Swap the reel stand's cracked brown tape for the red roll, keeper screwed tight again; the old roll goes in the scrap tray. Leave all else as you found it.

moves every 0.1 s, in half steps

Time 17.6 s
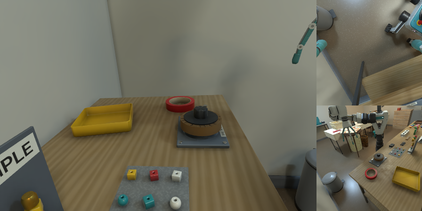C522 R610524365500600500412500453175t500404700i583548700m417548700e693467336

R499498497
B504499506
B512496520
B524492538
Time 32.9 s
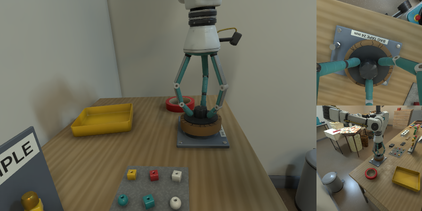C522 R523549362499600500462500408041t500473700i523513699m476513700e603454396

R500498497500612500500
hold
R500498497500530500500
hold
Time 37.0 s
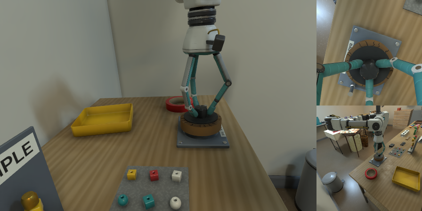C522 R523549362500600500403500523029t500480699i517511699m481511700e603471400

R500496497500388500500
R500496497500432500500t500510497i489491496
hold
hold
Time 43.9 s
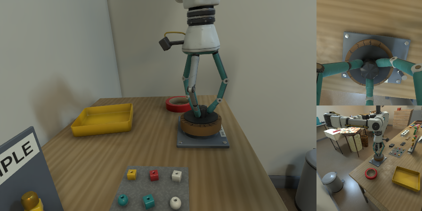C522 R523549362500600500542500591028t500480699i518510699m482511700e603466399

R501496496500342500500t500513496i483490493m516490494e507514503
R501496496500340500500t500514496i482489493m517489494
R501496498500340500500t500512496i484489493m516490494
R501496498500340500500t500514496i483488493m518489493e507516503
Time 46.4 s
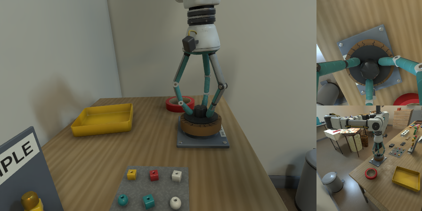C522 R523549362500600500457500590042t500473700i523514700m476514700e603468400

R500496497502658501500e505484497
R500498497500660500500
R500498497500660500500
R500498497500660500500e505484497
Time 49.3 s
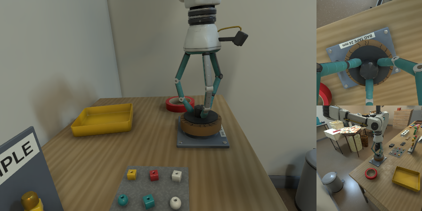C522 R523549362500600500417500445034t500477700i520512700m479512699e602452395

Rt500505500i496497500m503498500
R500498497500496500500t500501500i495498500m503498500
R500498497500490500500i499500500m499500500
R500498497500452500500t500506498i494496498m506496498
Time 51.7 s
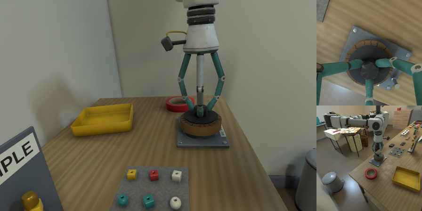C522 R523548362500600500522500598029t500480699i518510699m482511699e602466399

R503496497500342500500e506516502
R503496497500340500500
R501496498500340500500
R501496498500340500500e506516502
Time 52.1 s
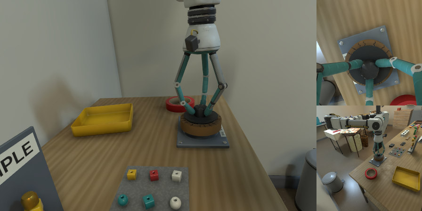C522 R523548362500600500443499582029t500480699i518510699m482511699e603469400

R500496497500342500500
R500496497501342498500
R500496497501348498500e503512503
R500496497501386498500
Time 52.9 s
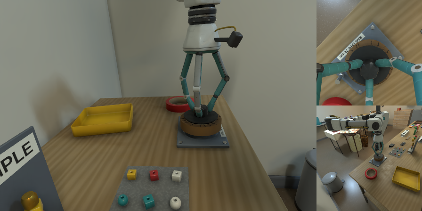C522 R523548362500600500401500484029t500480699i518510699m482511699e603471400

Ri484488493m517491494
Rt500510498i488491496m513493496
Rt500503499i496497499m504498499
R500496497500508500500t500499500i501500500m499500500
R500496497500548500500i501501500m499501500
R500498497500592500500t500499500i501501500m499501500e504490498
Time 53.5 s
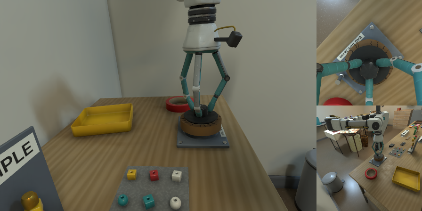C522 R523548362500600500401500489032t500478699i519511700m480512699e603471400

R500498497500630500500t500498500i502501500m498501500
R500498497500648500500t500497500i503502500m497501500
R500498497500656500500m498501500
R500498497500658500500t500498500i502502500e503486497
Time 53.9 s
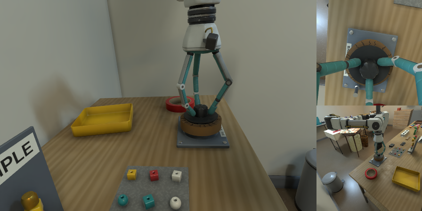C522 R523548362500600500412500548038t500475699i522512700m478513699e603469400

R500498497500658500500m499500500
R500498497500658500500t500499500
R500498497500658500500
R501498498500660500500e507488498
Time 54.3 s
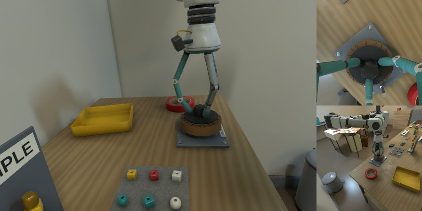C522 R523548362500600500486500599041t500473699i523514700m477513699e603467400

R501498498500660500500
R500496497500660500500
R501498496500658500500e505484497
R500498497500650500500
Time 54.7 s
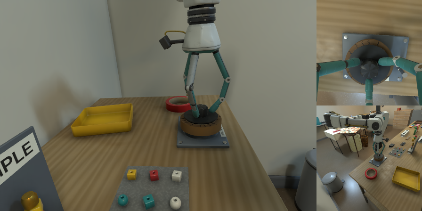C522 R523548362500600500565500576041t500473699i523514700m477513699e603465399

R500498497501612498500
R500498497501568498500
hold
hold
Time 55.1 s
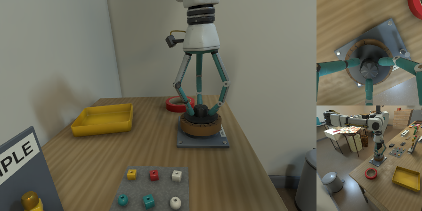C522 R523548362501600500593499538041t500473699i523514700m477513699e602463399

hold
hold
Rt500502500i497498500m502499500
R500498497500498500500t500505500i495497500m504498500
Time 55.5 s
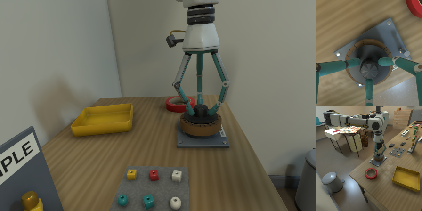C522 R523548362501600500593499536038t500475699i522513700m478513699e602463399

Rm504498500
R500498497500496500500t500505500i495497500m504498500
Rt500499500i499499499m504498500
R500498497502488501500t500502499i496497498m503498499
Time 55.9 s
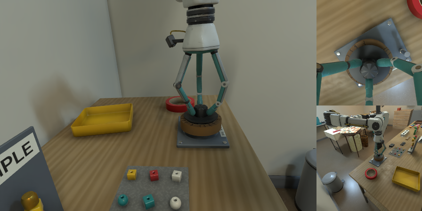C522 R523548362501600500593499538033t500477700i520512700m481511700e602463399

R500498497502452501500t500508498i490494497m509495497
R500496497500408500500t500511497i486492496m512493496e506508502
R500496497500372500500i487491496
R501496496500352500500i489490496m514495496
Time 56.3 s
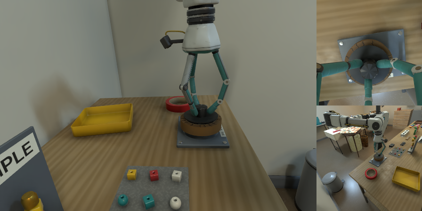C522 R523548362500600500566500575030t500479699i517512699m480509699e603464399

R501496496500346500500
R501496496500342500500i490489496m514496496e505518504
R500496497500342500500
R500496497500342500500
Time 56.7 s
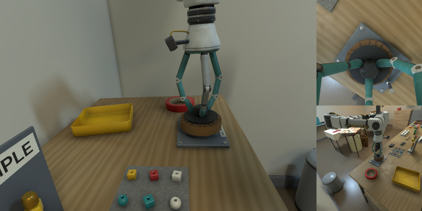C522 R523548362500600500491500600030t500479699i518511700m481510699e603467400

R500496497500342500500e507516503
R500496497500342500500
R501496496502342501500e509512502
R500496497500342500500
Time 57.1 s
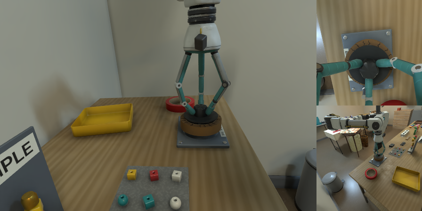C522 R523548362499600500420499560030t500479699i518511700m481510699e603469400

R500496497500340500500
R500496497501348498500e507512503
R500496497500388500500t500510497i486490495m514493495
R500494497502432501500t500512497i484490494m515492495
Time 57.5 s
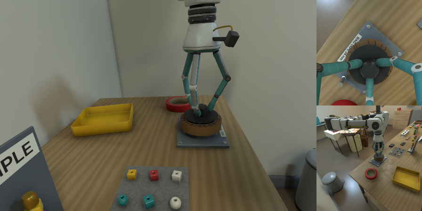C522 R523548362499600500400499492030t500478699i519510700m482511699e603471400

R501490496t500513496i481489493m516491494
R501486496t500509497i487492495m511494496
Rt500509498
R500490497
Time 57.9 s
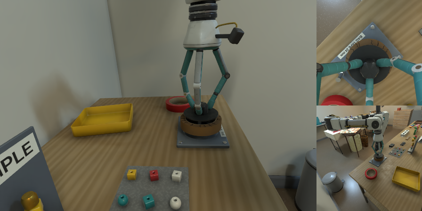C522 R523547362499600500401499483030t500479699i519511700m482511699e604471400

hold
hold
hold
R500484497
R497472497501502498500
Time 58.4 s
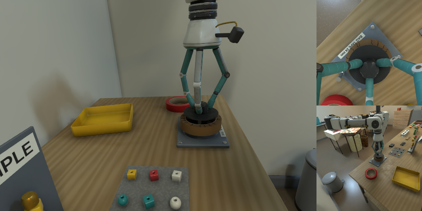C522 R523546362499600500401499483030t500478699i519511699m482511699e604470400

R486466499501506498500
R470470499501510498500m510493497
R445480502500516500500
R423488503500522500500
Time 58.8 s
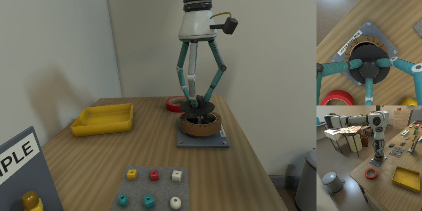C522 R520542363499600501401499488030t500478699i519511699m482510699e600468400

R401494505500524500500e416492489
R384502507500526500500e404492485
R384520507500528500500
R394542507500528500500
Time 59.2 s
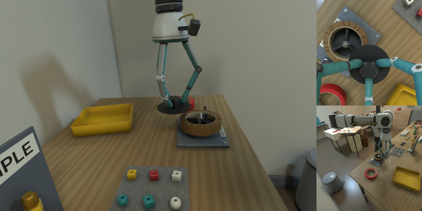C522 R504542364500600500400500501030t500478699i519511699m482510699e586467398

R418564506500526500500
R443580503502524501500
R467582499500518503500t500510497i487491496m513494496
R484576497500512503500i488491496m512495496
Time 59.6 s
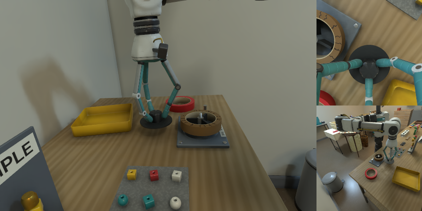C522 R493553365501600500401501514030t500478699i519511699m482510699e576472396

R494560498
R498544499
R500526497
hold
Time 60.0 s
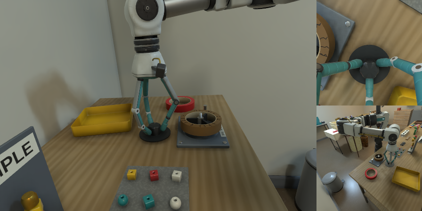C522 R492561365500600500401500517030t500479699i519511700m482511699e575476397

hold
hold
hold
Rt500509498i487492496m511493497
Rt500504499i493496498m505496498
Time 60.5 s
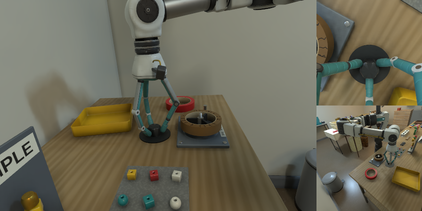C522 R492562365499600500401499517030t500479699i519511700m482511699e575477397

Rt500500499i500499500m500501500
R501500498501502498500t500499500i501500500m500501500
Rt500499500i502501500m499501500
R500486497t500498500i502501500m498501500
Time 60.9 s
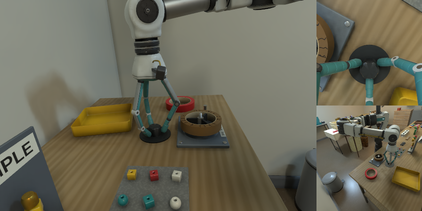C522 R492562365500600500402500517034t500477699i521512700m480512699e575477397

R500464497500500500500t500497500i502501500m498501500
R505436497500498500500t500492500i507504500m493504500
R517412495500494500500t500487501i511506500m488507500e523456500
R538406494500492500500t500484500i514508499m485508500
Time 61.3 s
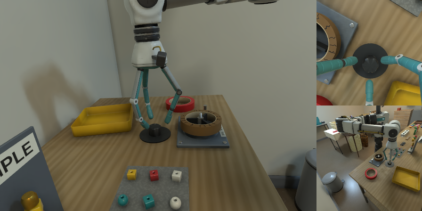C522 R493553365500600500401500516057t500465699i530517700m471517699e576473396

R563412492500490500500t500483500i515509500m484509500
R594434488500490500500t500483500i515509500m484509500
R618460487500490500500t500483500i515509500m485509500
R629486486500490500500t500486500i513507500m487507500
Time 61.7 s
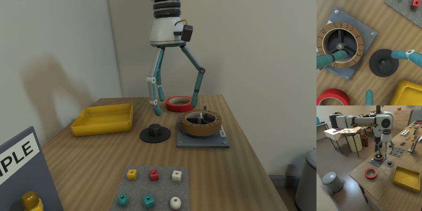C522 R507543364499600500401499511103t500442699i550529700m450529700e587468398

R622506485500490500500
R598526486500490497500
R564546490500492497500e558520508
R536560493500494497500
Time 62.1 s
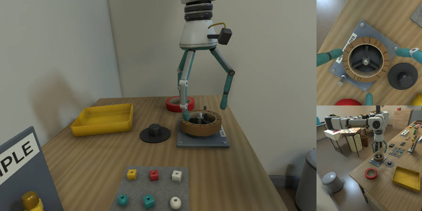C522 R522548362499600500400499506114t500436699i555531700m445532699e601470400

R517564495
R507552498
R503534497
hold
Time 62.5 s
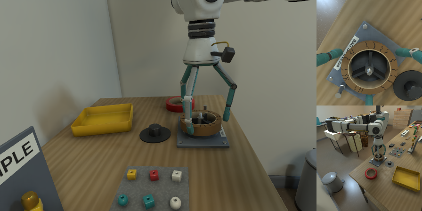C522 R523556362500600500400500505114t500436699i555531700m445532699e602473401

hold
hold
hold
Rt500503500i498499500m503499500
Rt500505500i496498500m504498500
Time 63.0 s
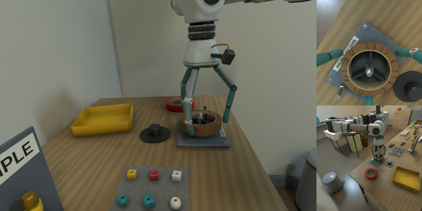C522 R523556362500600500400500505111t500438699i554531700m446531699e602474401

Rt500505500m504498500
Rt500505500i496498500m504497500
Rt500505500i496498500m504497500
Rt500505500i496498500m504497500
Rt500502500i499499500m502499500
Rt500508500i490494500m510494500
Rt500515499i482489499m519489499
Rt500519499i477486498m524486498
R500494497
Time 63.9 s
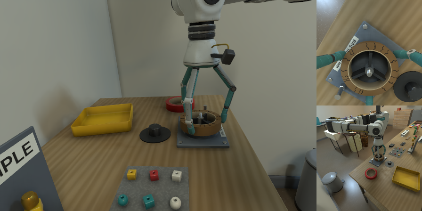C522 R523556362500600500400500505099t500445699i549529700m452528700e602474401

R500484497
R500468497
R498450496
R497436497500502500500
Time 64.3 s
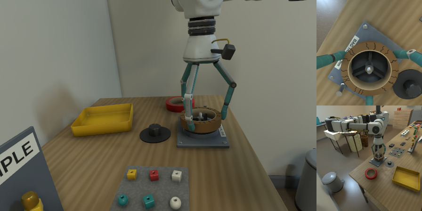C522 R523553362500600500400500505099t500445699i549529700m452529700e603473401

R480436502500508500500
R461442510500516500500
R434456519500522500500
R412470527500526500500e435484491
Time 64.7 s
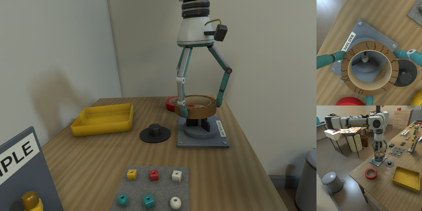C522 R519544364500600500401500511099t500445699i549529700m452529700e600469400

R388482534500528500500e413486487
R372490538500530500500
R362494541502532501500
R357498544502532501500
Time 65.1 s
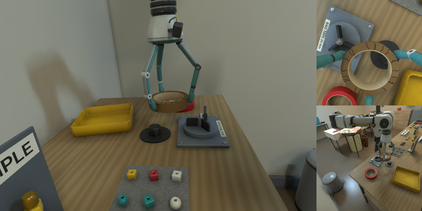C522 R501542370500600499403501526099t500445699i549529700m452529700e585467398

R356498546502532501500
R354498545502532501500
R354496545502532501500
R354498545503532503500
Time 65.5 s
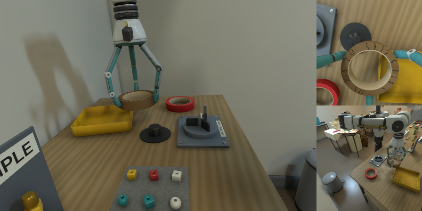C522 R479542377501600499409501542099t500445699i549529700m452529700e566469392

R361500542503530503500
R371504540503530503500
R395510531502528501500
R420516523502524501500
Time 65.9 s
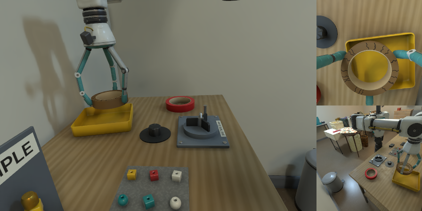C522 R458543384501600499417501556099t500445699i549529700m452529700e547472382

R452514512502516501500
hold
R492502501
R498498499503502503500
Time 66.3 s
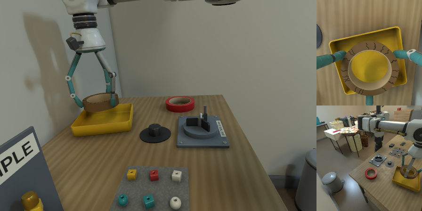C522 R452545386501600499421501562099t500445699i549529700m452529700e541474377

hold
hold
Ri477487497m522485497
R503500497500500500500
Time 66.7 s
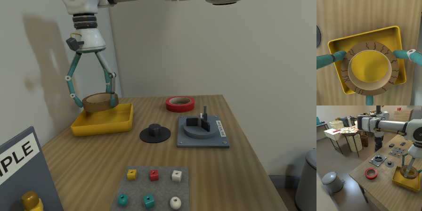C522 R452545386500600500422500562099t500445699i549529700m452529700e542473377

R504514495
R505532494
R503552493
R502564494
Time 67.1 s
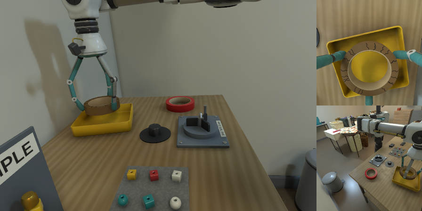C522 R452549386500600500422500562099t500445699i549529700m451528700e542475378

R501564496
R501558496e491530498
R500544497i479486498m523487498e493522497
R501532496
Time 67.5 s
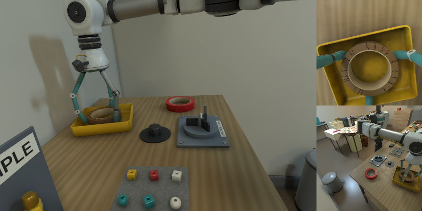C522 R452558386500600500422500562099t500445699i549529700m451528700e542480378

hold
R501508498500500500500
R501500498
hold
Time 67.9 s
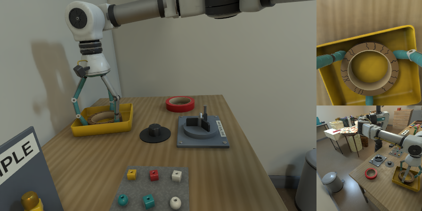C522 R452561386500600500422500562099t500445699i549528700m452528700e542481378

hold
Rt500509500i489493500m511493500
Rt500499500i500500501m500500501
Ri501500500m499500500
R500496497t500499500i501501500m499501500
R500478497t500498500i501501500m499501500
R501458498t500497500i502501500m498501500
R506440499t500494500i505502500m495502500
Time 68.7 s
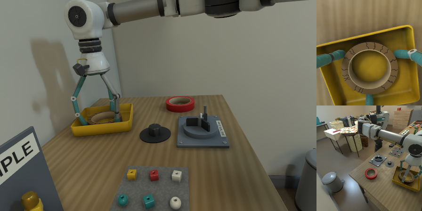C522 R452560386500600500422500562105t500442699i551530700m449530700e542480378

R514436501i503501499m496502499
R537444512500498500500
R561454523
R592470535
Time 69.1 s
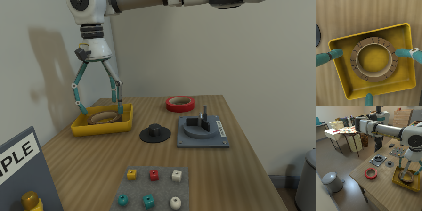C522 R456551387500600500421500562114t500437699i554531699m445532699e546475381

R615480546498498499500
R628490551498496499500
R634494554
R634496554500496500500e630496555
